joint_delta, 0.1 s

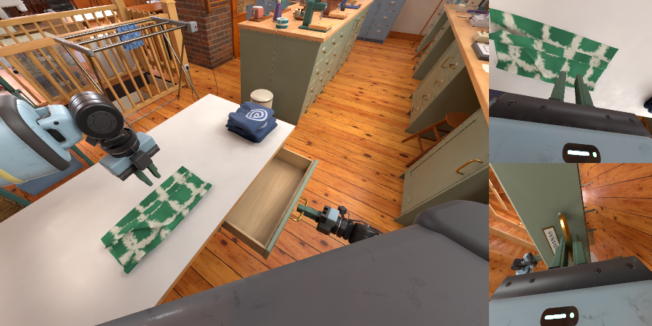R joints 6 47 -19 92 -11 32 -48, 406 -301 701, 74 65 -16, -12 -10 -99, 10. L joints 115 37 -92 98 92 -84 -74, 519 161 920, -1 -7 -100, 71 -71 5, 18. Torso joints 413. Base. Head -15 50. Camera 185 -19 1315, 62 -17 -77, -26 -97 0

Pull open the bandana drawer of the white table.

R481508512499507514500490 L501499500500500499501500 B500500500
